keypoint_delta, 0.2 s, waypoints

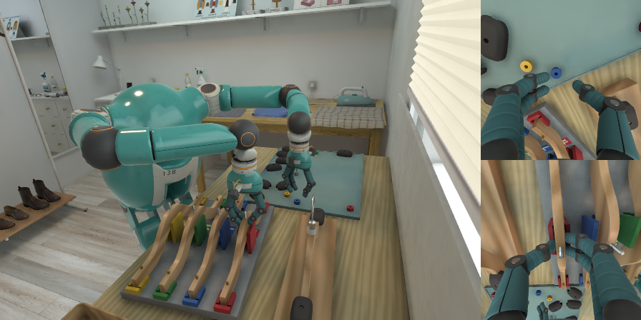R -18 448 639, -4 100 1, -95 -4 30, 7, tips 0 -13 144, 12 11 146, -12 11 146. L 163 497 858, 0 100 0, 62 -1 -78, 35, tips 0 27 146, 12 -25 147, -12 -26 146. Base. Camera 563, -3 40 92, 100 7 0

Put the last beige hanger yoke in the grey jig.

R500491501508501496492501501t500495500i500504500m500504500 L495527509494500510512501487t500490498i500508499m500507499 B500500500
